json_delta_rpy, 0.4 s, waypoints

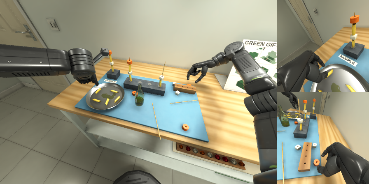R 583 -424 63, -25 28 -93, 74 67 0, 20, tips 15 23 125, 16 71 126, 7 44 74, -10 41 66, -22 39 60. L 587 162 88, 24 -12 -96, -71 -70 -8, 8, tips 15 -30 124, 15 -63 125, 7 -44 74, -9 -40 66, -21 -39 60. Base. Head -8 35. Camera 164 -14 407, 71 -11 -70, -14 -99 2

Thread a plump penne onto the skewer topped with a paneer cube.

{"right": {"position": {"x": -0.1, "y": 0.0, "z": 0.1}, "thumb": {"thumb_x": 0.1, "thumb_y": -0.1, "thumb_z": 0.0}, "index": {"index_x": 0.0, "index_y": -0.1, "index_z": 0.0}, "middle": {"middle_x": 0.0, "middle_y": 0.1, "middle_z": 0.2}, "ring": {"ring_x": -0.1, "ring_y": 0.1, "ring_z": -0.6}, "little": {"little_x": 0.8, "little_y": -0.2, "little_z": -0.7}}, "left": {"position": {"x": 0.4, "y": 0.3, "z": -18.2}, "rotation": {"roll": 6.0, "pitch": 12.2, "yaw": 16.4}, "thumb": {"thumb_x": -0.1, "thumb_y": -0.1, "thumb_z": 0.0}, "index": {"index_x": -0.1, "index_y": 0.1, "index_z": 0.0}, "middle": {"middle_x": -0.1, "middle_y": 0.1, "middle_z": -0.7}, "ring": {"ring_x": 0.0, "ring_y": 0.0, "ring_z": 0.1}, "little": {"little_x": 0.1, "little_y": 0.0, "little_z": 0.1}}}
